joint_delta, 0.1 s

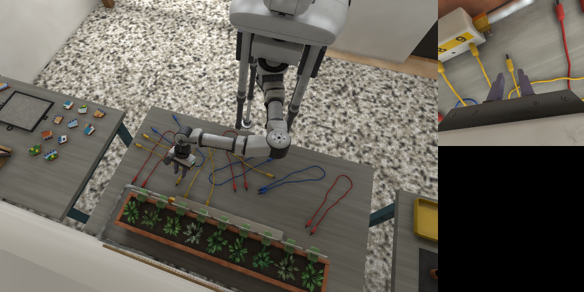R joints -23 96 90 107 107 83 -75, 741 -260 47, 38 -7 -92, -18 -98 0, 29. Torso joints 603. Base. Camera 1095 82 1169, -43 -18 -89, -33 94 -3

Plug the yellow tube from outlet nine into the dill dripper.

R523487512445489506495500 B500500500
